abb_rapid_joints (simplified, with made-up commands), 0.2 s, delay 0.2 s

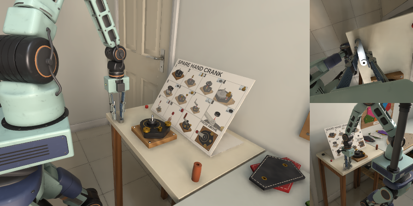R joints -55 32 -19 129 26 22 101, 317 230 23, 1 0 -100, 100 7 1, 25. Torso joints 351. Base. Camera 88 -520 416, 45 80 -39, 88 -47 5
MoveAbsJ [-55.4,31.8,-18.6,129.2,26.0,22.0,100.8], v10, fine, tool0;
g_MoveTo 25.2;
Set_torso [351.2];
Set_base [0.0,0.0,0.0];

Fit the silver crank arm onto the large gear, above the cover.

MoveAbsJ [-56.1,28.1,-21.6,129.7,23.5,25.4,101.2], v100, fine, tool0;
g_MoveTo 0.0;
Set_base [0.1,0.0,0.0];
